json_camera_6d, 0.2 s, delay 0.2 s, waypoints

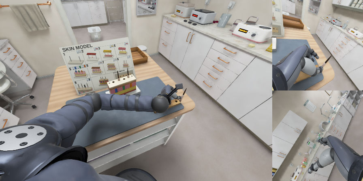R 567 12 38, 59 -59 55, 80 50 -32, 96, tips 15 -12 123, 21 106 124, 4 106 125, -13 107 122, -28 104 102. L 239 21 607, 81 24 54, 24 70 -67, 18, tips 15 -23 124, 15 -70 125, 6 -44 74, -10 -40 66, -22 -39 59. Base. Head 25 47. Camera 559, 0 -69 -73
{"right": {"position": [0.567, 0.012, 0.038], "rotation": [0.090, -0.633, -0.769, 0.803, 0.503, -0.320], "gripper": 0.096, "thumb": [0.015, -0.012, 0.123], "index": [0.021, 0.106, 0.124], "middle": [0.004, 0.106, 0.125], "ring": [-0.013, 0.107, 0.122], "little": [-0.028, 0.104, 0.102]}, "left": {"position": [0.239, 0.021, 0.607], "rotation": [0.541, -0.670, -0.509, 0.243, 0.704, -0.668], "gripper": 0.018, "thumb": [0.015, -0.023, 0.124], "index": [0.015, -0.070, 0.125], "middle": [0.006, -0.044, 0.074], "ring": [-0.010, -0.040, 0.066], "little": [-0.022, -0.039, 0.059]}, "base": [0.000, 0.000, 0.000], "head": [0.431, 0.814]}

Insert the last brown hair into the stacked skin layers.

{"right": {"position": [0.567, 0.013, 0.038], "rotation": [0.090, -0.633, -0.769, 0.803, 0.503, -0.320], "gripper": 0.096, "thumb": [0.015, -0.012, 0.123], "index": [0.021, 0.106, 0.124], "middle": [0.004, 0.106, 0.125], "ring": [-0.013, 0.107, 0.122], "little": [-0.028, 0.104, 0.102]}, "left": {"position": [0.270, 0.027, 0.627], "rotation": [0.541, -0.670, -0.509, 0.243, 0.704, -0.668], "gripper": 0.018, "thumb": [0.015, -0.023, 0.124], "index": [0.015, -0.070, 0.125], "middle": [0.006, -0.044, 0.074], "ring": [-0.010, -0.041, 0.065], "little": [-0.021, -0.039, 0.059]}, "base": [0.000, 0.000, 0.000], "head": [0.428, 0.814]}
